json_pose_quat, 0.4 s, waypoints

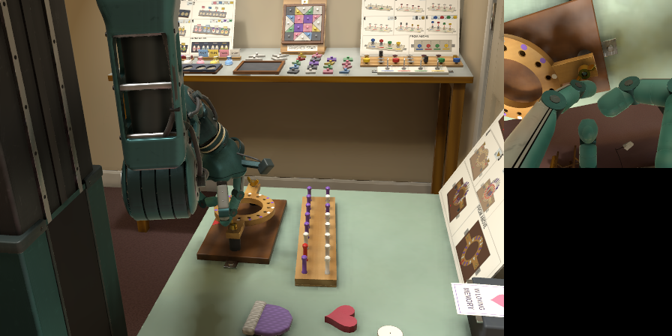R 79 282 79, 0 0 -100, -71 -71 0, 11, tips 0 2 152, 17 10 113, -17 10 113. Base. Camera 336 -643 595, -19 90 -40, 98 19 -5
{"arm": {"position": [0.079, 0.282, 0.079], "rotation": [0.002, -0.924, 0.382, -0.002], "gripper": 0.011, "thumb": [0.000, 0.002, 0.152], "index": [0.017, 0.010, 0.113], "middle": [-0.017, 0.010, 0.113]}, "base": [0.000, 0.000, 0.000]}

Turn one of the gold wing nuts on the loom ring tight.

{"arm": {"position": [0.102, 0.297, 0.078], "rotation": [0.003, -0.924, 0.382, 0.000], "gripper": 0.010, "thumb": [0.000, -0.001, 0.153]}}
